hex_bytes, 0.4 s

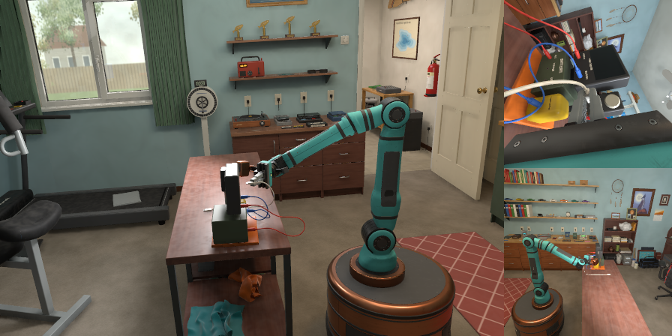R -25 566 1545, -51 1 -86, 0 -100 -1, 8. Base. Camera 734, -2 31 95, 100 5 0

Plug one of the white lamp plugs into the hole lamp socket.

73D7F0896800800800FFF800800800
